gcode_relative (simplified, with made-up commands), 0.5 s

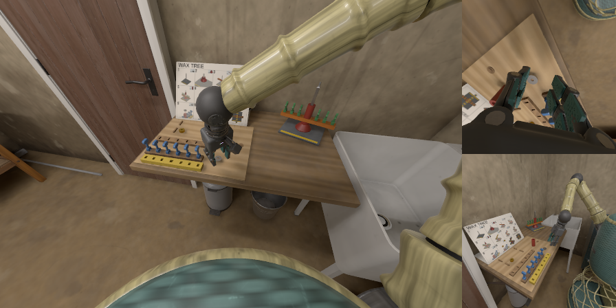R 532 18 96, 31 3 -95, -47 87 -13, 44. Base. Camera 133 -6 478, 72 -4 -69, -6 -100 0

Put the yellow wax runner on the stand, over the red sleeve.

G91 G1 X-7.5 Y85.3 Z-19.7 A-5.6 B5.2 C19.2 S44.4
